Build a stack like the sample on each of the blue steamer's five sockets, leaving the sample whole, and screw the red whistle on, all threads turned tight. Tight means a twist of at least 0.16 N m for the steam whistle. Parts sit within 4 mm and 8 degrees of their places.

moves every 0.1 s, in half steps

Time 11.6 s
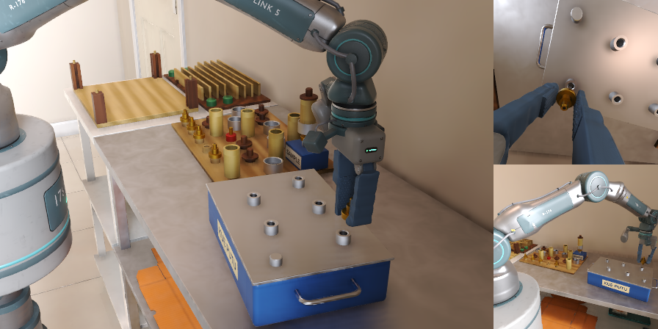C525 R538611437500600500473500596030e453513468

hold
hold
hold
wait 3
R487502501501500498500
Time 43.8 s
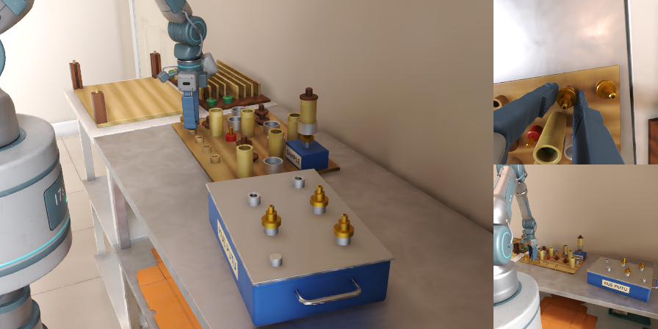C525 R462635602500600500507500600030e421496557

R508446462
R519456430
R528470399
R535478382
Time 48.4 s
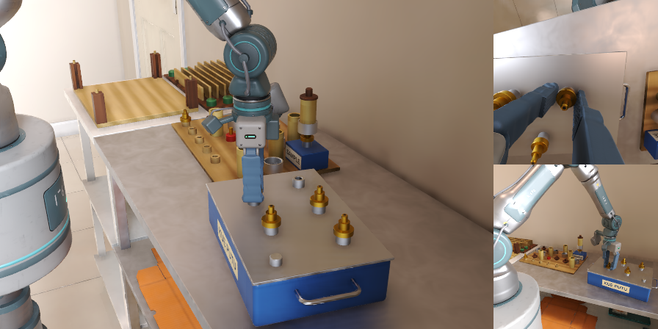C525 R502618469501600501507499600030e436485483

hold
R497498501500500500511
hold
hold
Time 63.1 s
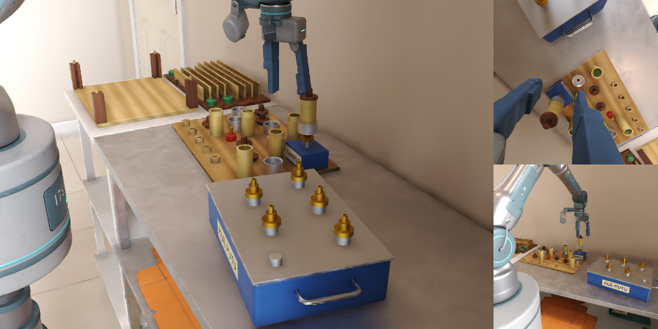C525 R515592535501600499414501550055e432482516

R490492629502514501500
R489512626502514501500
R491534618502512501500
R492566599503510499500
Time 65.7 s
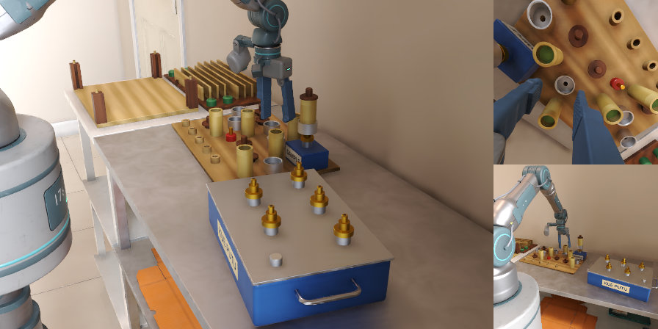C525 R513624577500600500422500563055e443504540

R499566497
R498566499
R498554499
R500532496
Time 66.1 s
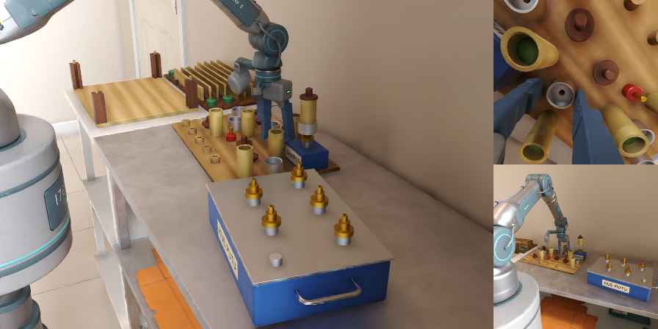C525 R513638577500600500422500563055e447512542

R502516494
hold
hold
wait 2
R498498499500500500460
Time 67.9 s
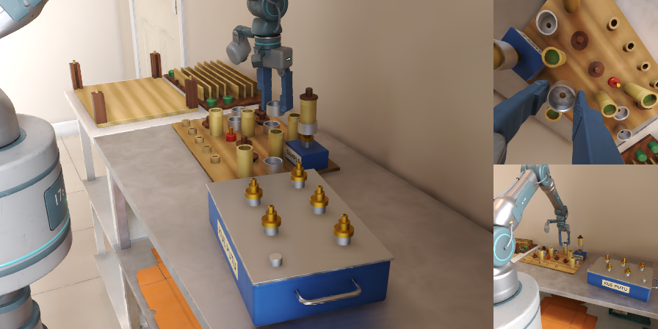C525 R513613576501600500422501563045e440498537

R496394429
R492420397
R492446377
R491470368
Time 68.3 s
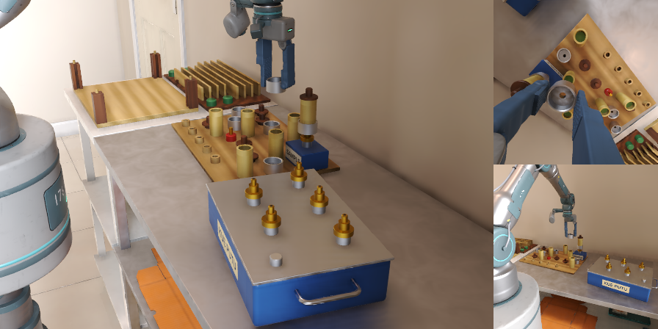C525 R512595556501600501422500563045e433485524

R491488363
R492500362
R492506362
R491508363
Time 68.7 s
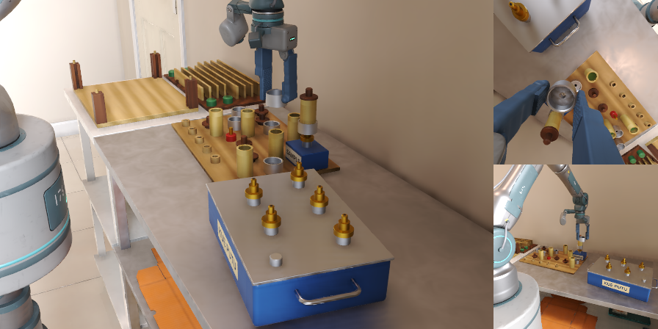C525 R511594527500600501422499563045e430480511

R491508363
R491508363
R492508362
R491508363
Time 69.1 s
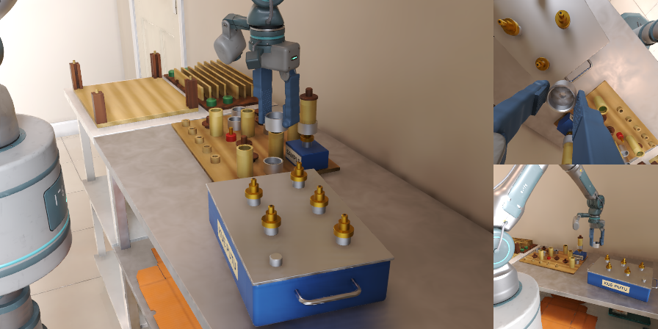C525 R509596497500600501422499563045e429478498

R491508363
R491508363
R491508363
R492510372
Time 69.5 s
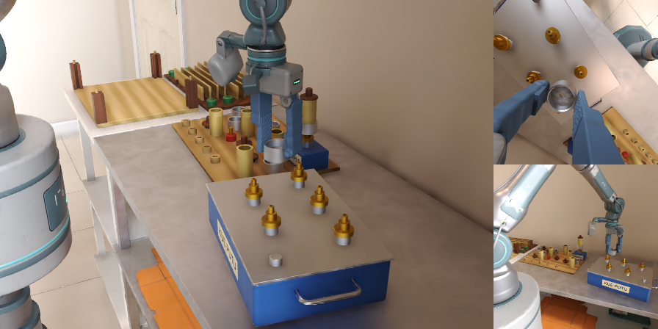C525 R508598468500600501422499563045e430480484

R494512387
R495516415
R495522450
R497516477
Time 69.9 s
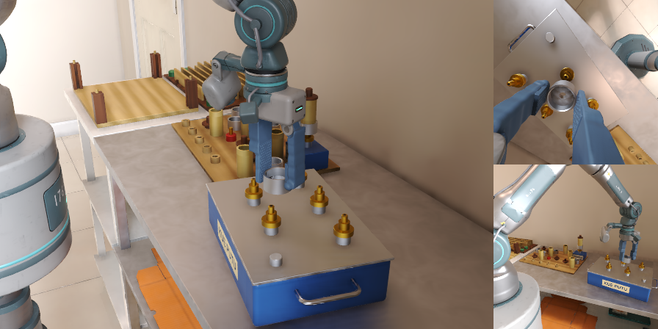C525 R507602449500600501422499563045e432484475

R499506493
R498500499498500499500
hold
hold
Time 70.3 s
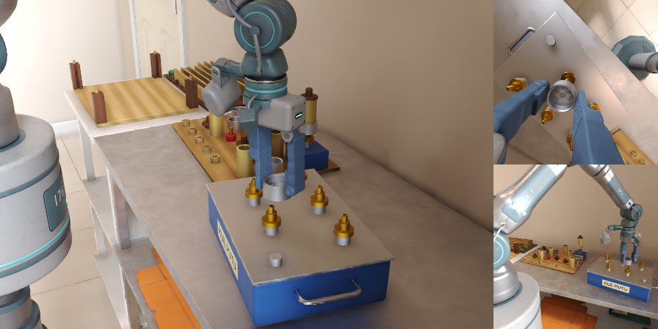C525 R507604448500600500422500563045e433484475

hold
R498496504
R498496506
R498496506
hold
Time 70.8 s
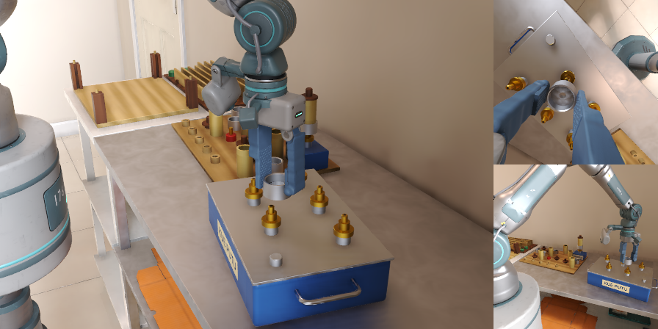C525 R507604448500600500422500563045e432484475

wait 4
R492500492
R486506483501500498500
R484510482
R486514487
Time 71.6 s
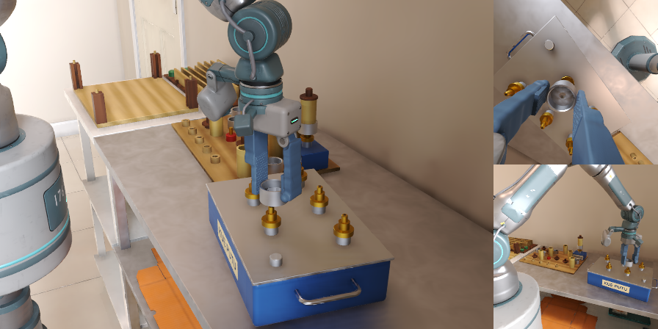C525 R505605445501600501422500563045e432484473

R493516497
R497516501
R497512501
R497510501
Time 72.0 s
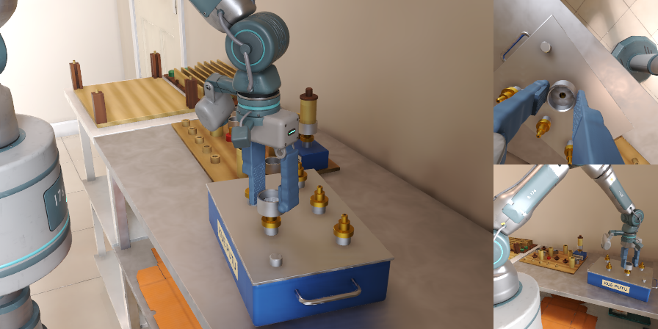C525 R504609444500600501422500563045e433486472

hold
hold
R499500502500500500511
hold
hold
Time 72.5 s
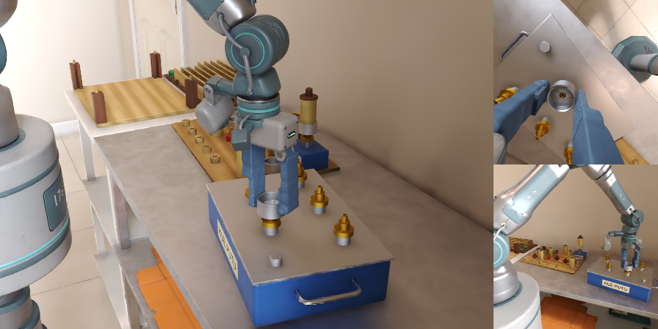C525 R504610444501600501422500563048e434486472

hold
hold
hold
R495494502
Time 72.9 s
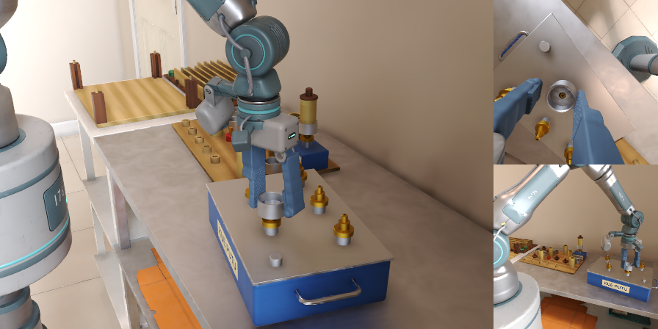C525 R504610444501600501422500563056e434486472

R494488504
R495476507
R496464509
R499454528
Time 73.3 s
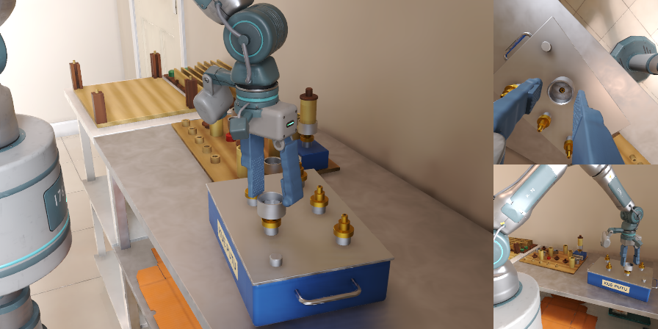C525 R504606445501600501422500563056e432484473

R500454555
R503474589
R505500611
R506514622
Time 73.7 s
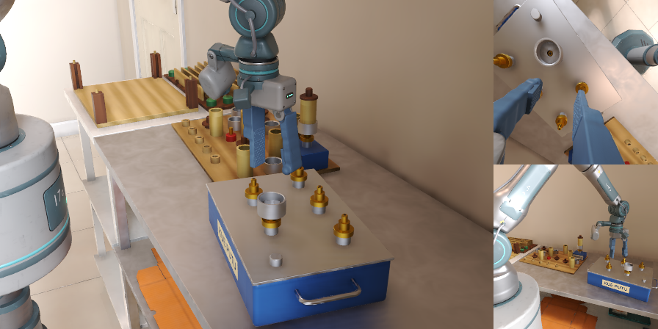C525 R505602466501600500422500563056e429480482

R505520624
R504520623
R505520624
R505522624
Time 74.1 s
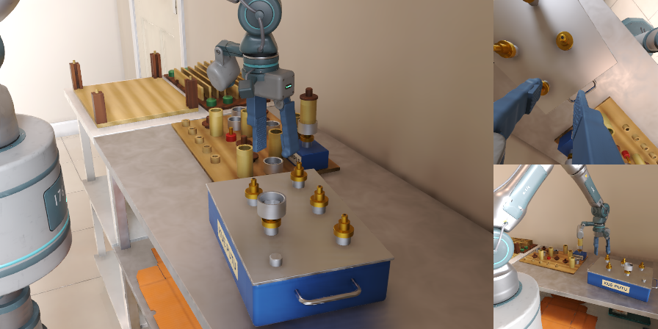C525 R506606489500600500422501563056e432480494

R505522624
R505520624
R505520624502500501500
R506522622
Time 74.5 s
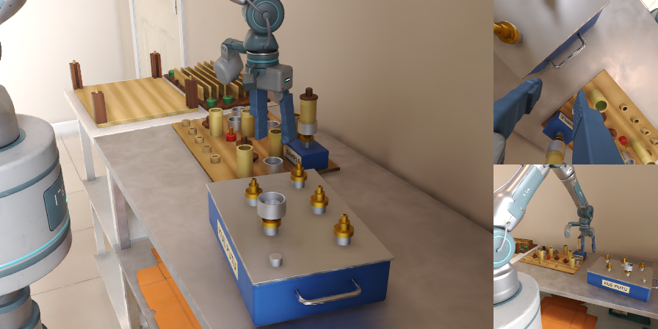C525 R508612519500600499423501563056e435484507

R506522618
R505522605
R504524587
R502524555
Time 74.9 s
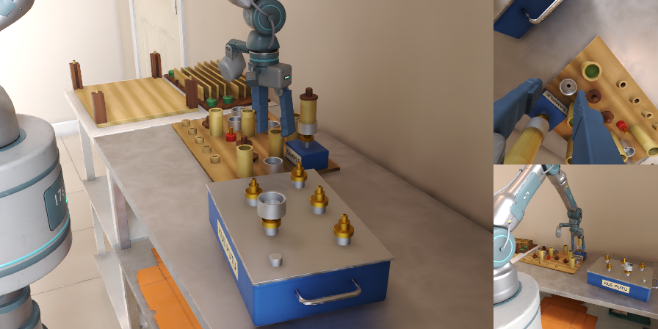C525 R509617541500600499423500563056e439489519

R501520529
R501510509
hold
hold
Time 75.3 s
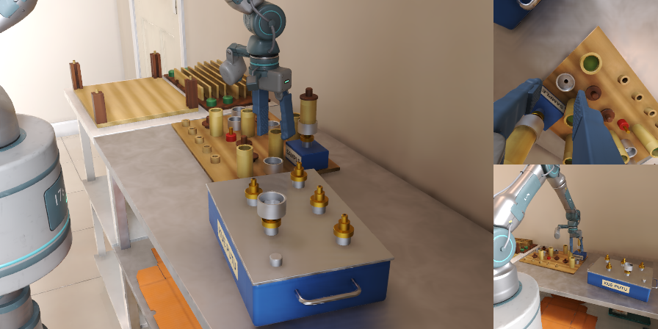C525 R509620543500600500422500563056e440492522

hold
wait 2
R497498497
R498498495
hold
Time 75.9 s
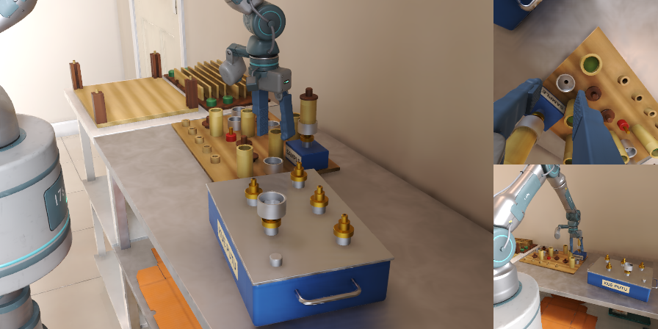C525 R509620542500600500422500563056e440492521

hold
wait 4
R497510497
R497526497
R496550498
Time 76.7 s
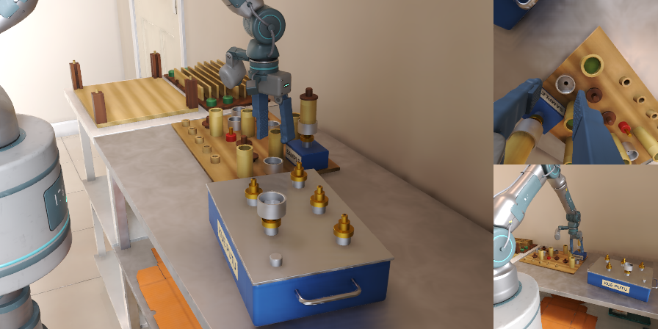C525 R509623542500600500422500563056e442493522

R498566499
R498566499
R499554497
R499534497
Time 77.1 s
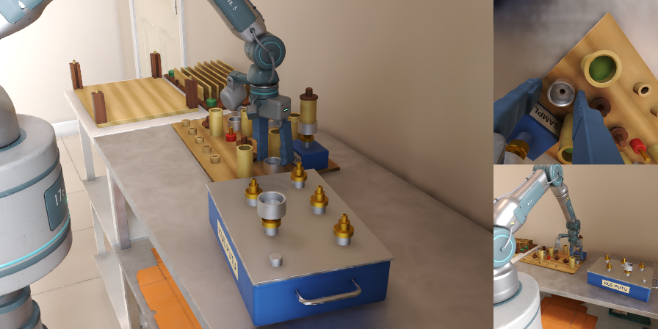C525 R509637542500600500422500563056e447501523

R502516496
R502504496
hold
hold
R498498499500500500460
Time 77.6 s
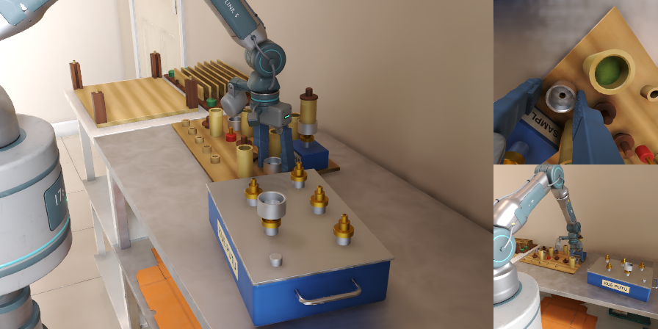C525 R510639542500600500422500563056e449503523

R498498499500500500460
R498496499500500500460
R498496499500500500460
R498496499500500500490
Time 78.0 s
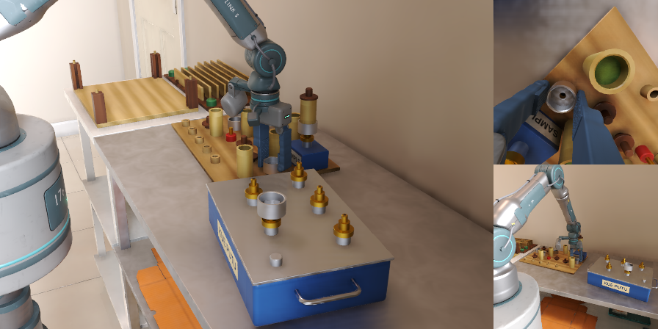C525 R510639542500600500422500563044e449503523

R498498499500500500490
R498494499501500498490
R499480497
R499460493500500500500
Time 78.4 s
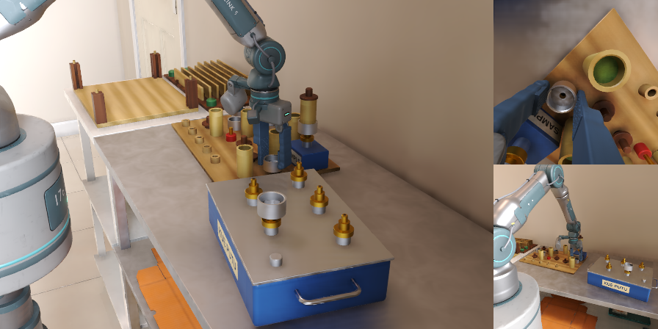C525 R510637542501600500422500563044e448502523

R503436473
R508418447
R515418419
R520428398
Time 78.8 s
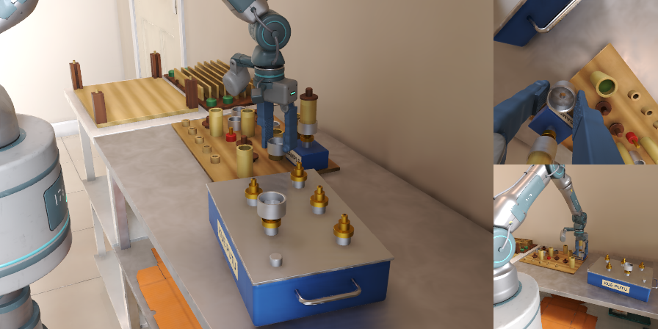C525 R512621529500600501422500563044e443493516

R524438388
R524440388
R521442389
R521444391
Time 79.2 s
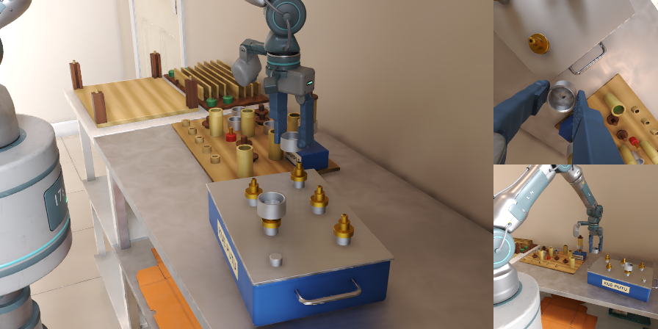C525 R518608505500600501422499563044e440488503

R518454401
R516464418
R511484444
R504500469
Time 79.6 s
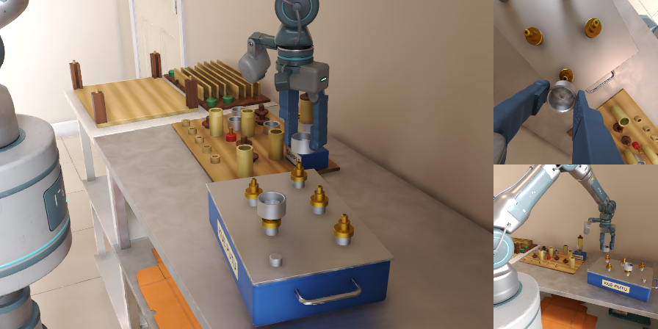C525 R521603489500600501423499563044e440487494

R501506487
hold
hold
hold
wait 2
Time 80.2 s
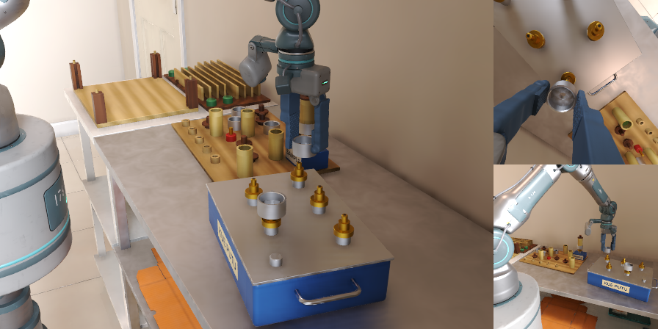C525 R521604488500600500423500563044e440488493

R498496506
hold
hold
R497498501
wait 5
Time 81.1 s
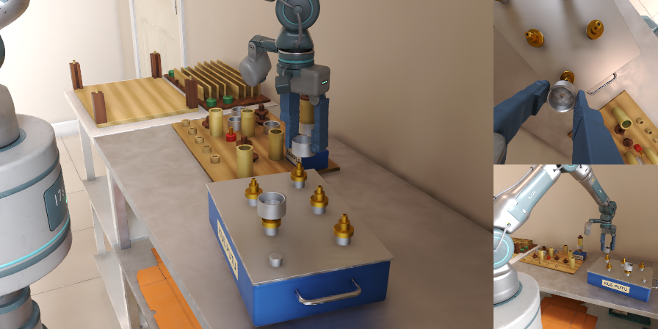C525 R521604488500600500423500563044e440488494

R491500492
R486506483
R486510481501500498500
R488514486
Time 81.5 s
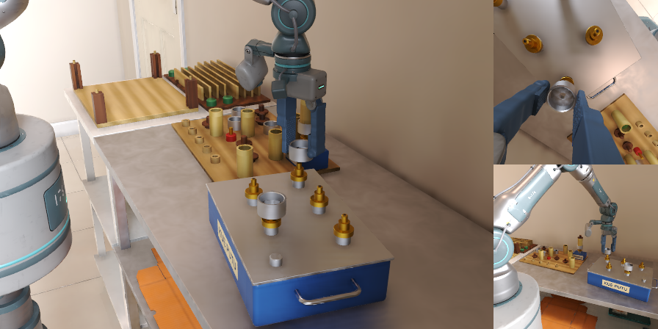C525 R519606485500600501422500563044e440488492

R492514494
R496516500
R497514501
R499512502
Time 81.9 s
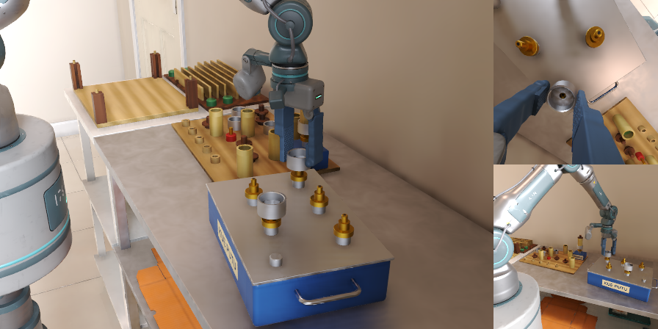C525 R519609485500600501422500563044e441489492

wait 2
R497500501
hold
R497500501500500500511
hold
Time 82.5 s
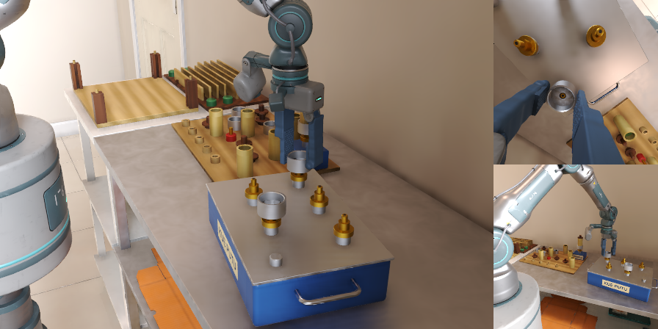C525 R519610485501600500422500563044e441489492

hold
hold
hold
hold
R497494503
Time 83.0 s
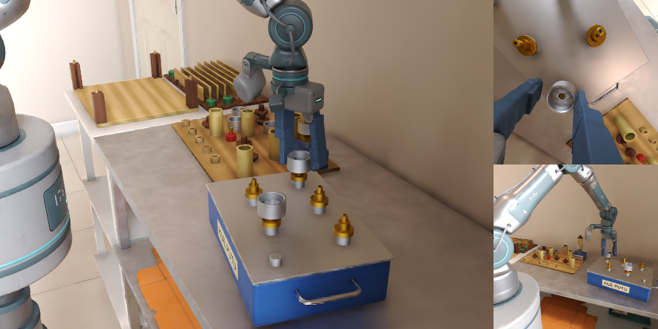C525 R519610485500600501422500563055e441489492

R494488504
R494474504
R497458507
R496436524
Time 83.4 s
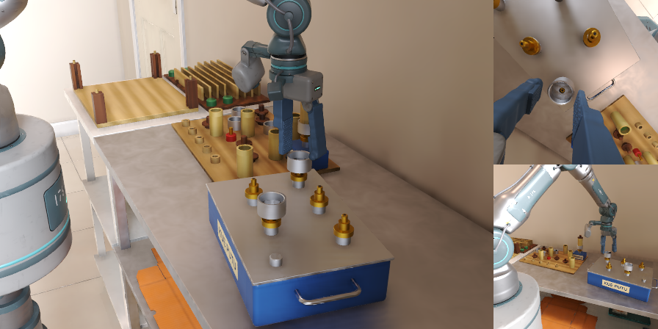C525 R518604486501600501423500563055e439487492

R494420550
R492428586500498500500
R490450613500494500500
R489476626499494502500
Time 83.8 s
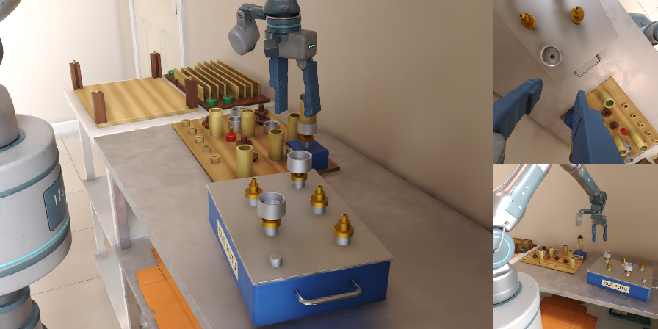C525 R517591506501600500421501561055e432481500

R490490629502494501500
R490498631502494501500
R488498630502494501500
R488498630502494501500
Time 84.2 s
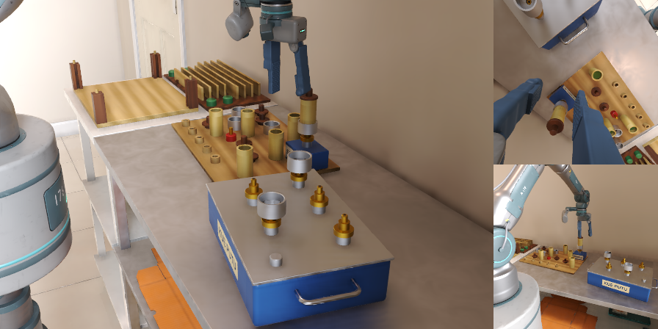C525 R515591534500600500418500558055e432481513

R488500630502494501500
R490500631503494499500
R490500631503494499500
R489502628502494501500
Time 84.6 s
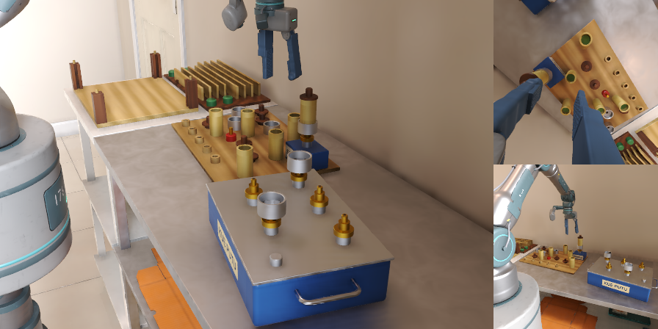C525 R513591559500600500416500555055e433486526

R489508626502494501500
R490520624503494499500
R490536620503494499500
R491558607502494501500
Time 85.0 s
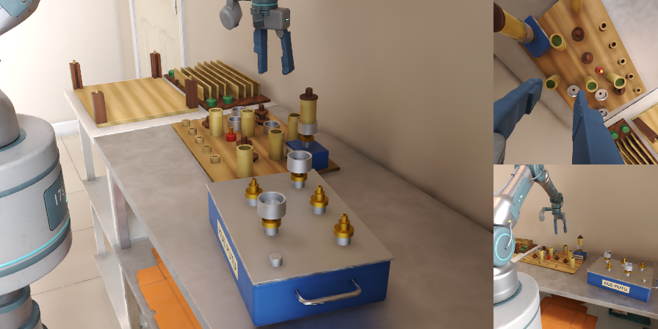C525 R511597590500600499414500550055e435495540

R493580588
R496590559503498499500
R497586532
R498564510
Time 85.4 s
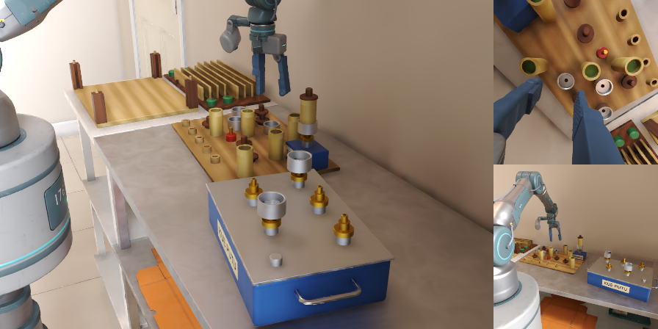C525 R510614601500600499413500549055e439509551

R500542500
R499518497
hold
hold
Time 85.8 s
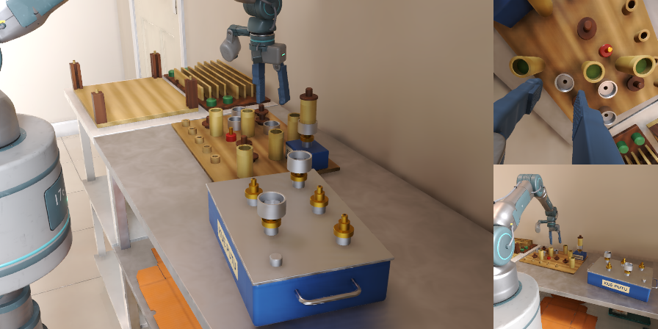C525 R510620602500600500413500549055e441512552

hold
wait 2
R500496496
hold
R498496495
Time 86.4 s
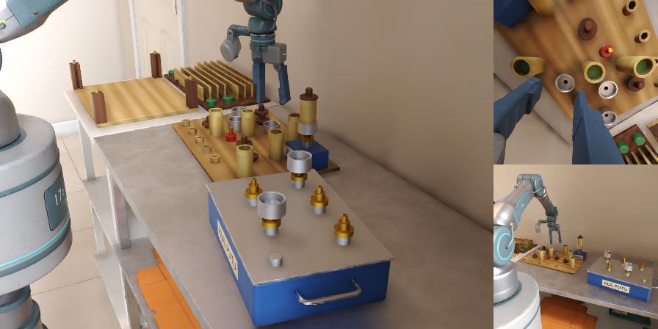C525 R510620602500600500413500549055e441512551

hold
hold
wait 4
R499510497
R502526496
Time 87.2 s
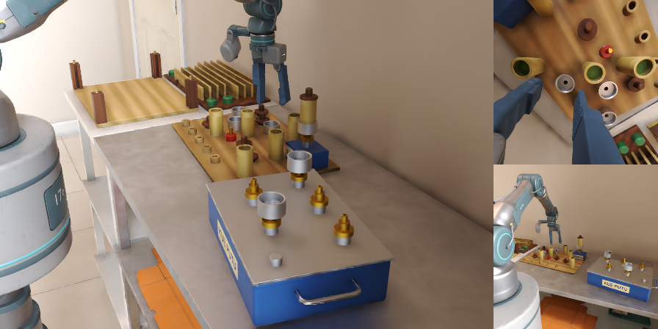C525 R510621601500600500413500549055e441512551

R502548496
R499562497
R497566497
R499552497
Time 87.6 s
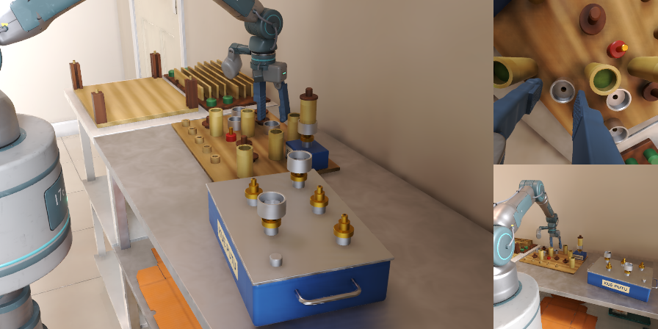C525 R511634601500600500413500549055e444520553

R501532498
R502516496
hold
hold
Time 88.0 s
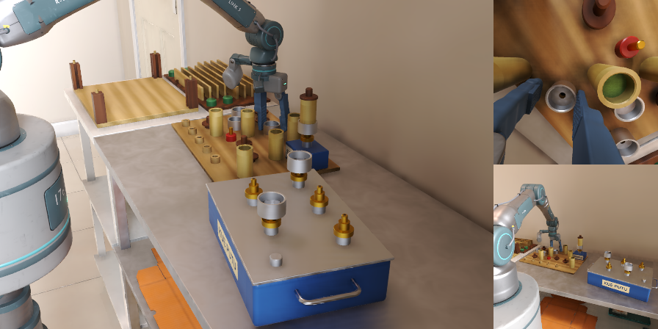C525 R511639601500600500413500549055e445523554

hold
R499498497498500499460
R499498497498500499460
R498498499500500500460
